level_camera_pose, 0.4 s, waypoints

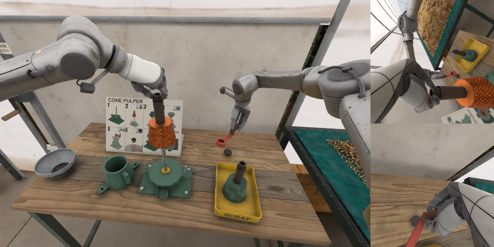R 240 495 656, -24 93 -27, 61 36 71, 19, tips 16 33 134, 25 68 135, 6 68 135, -11 63 132. L -89 234 472, 9 80 59, -99 2 12, 8, tips 16 -34 134, 17 -69 136, 7 -48 68, -11 -46 60. Base. Head -9 36. Camera 1536, 0 59 81, 100 0 0
R560624414476593473561536571019t500500500i500500500m500500500r500500500 L478559368509580559401502512008t500500500i500500500m500500500r500500500 B500500500 E500500

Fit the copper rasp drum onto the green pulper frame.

R560624414476593473562536570004t499516495i499491497m501495498 L478574368508580559401502512000t506460480i508544476r500501501
